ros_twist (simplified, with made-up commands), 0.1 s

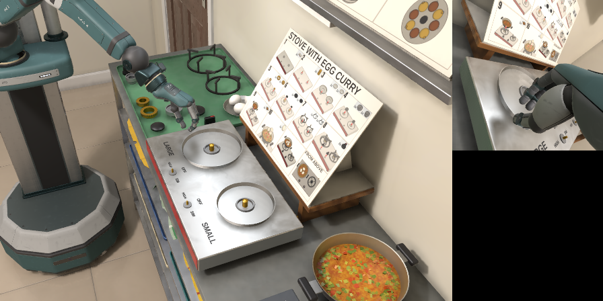R 634 468 110, 16 13 -98, 77 60 21, 17, tips 15 30 125, 21 62 125, 4 62 125. Base. Camera 1669 165 887, -72 29 -63, 38 93 0

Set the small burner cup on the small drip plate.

twist: {linear: {x: -0.206, y: -0.025, z: 0.018}, angular: {x: 0.00, y: 0.00, z: 0.22}}
gripper: {position: 0.051}
thumb: {thumb_x: 0.001, thumb_y: -0.083, thumb_z: -0.001}
index: {index_x: 0.000, index_y: 0.090, index_z: 0.000}
middle: {middle_x: 0.000, middle_y: 0.050, middle_z: 0.000}
cmd_vel: {linear: {x: 0.000, y: 0.000}, angular: {z: 0.00}}
